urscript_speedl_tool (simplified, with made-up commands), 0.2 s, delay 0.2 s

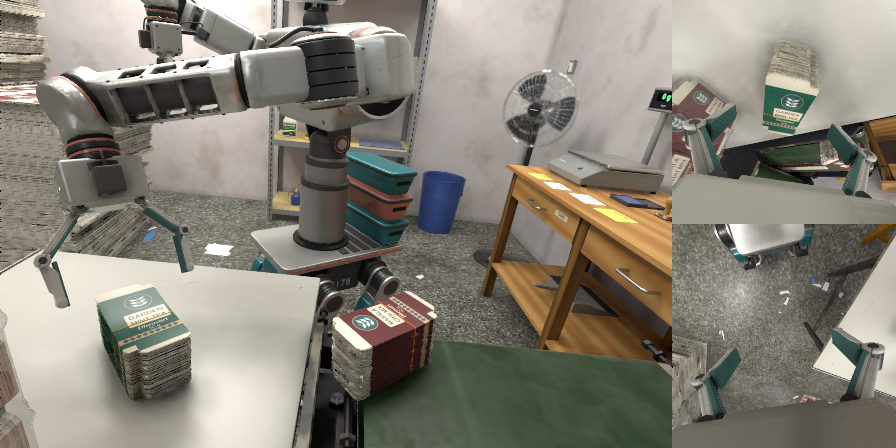R -396 127 965, 0 100 0, 53 0 -85, 144. L -254 306 448, 34 86 -37, 73 0 68, 144. Camera 413, 3 38 92, 100 -9 0

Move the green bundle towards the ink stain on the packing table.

right: speedl(in_tool([0.000, 0.000, 0.000, 0.00, 0.00, 0.00]), a=5)
right: rq_move(0)
left: speedl(in_tool([0.026, 0.001, 0.127, 0.00, 0.00, 0.00]), a=5)
left: rq_move(0)
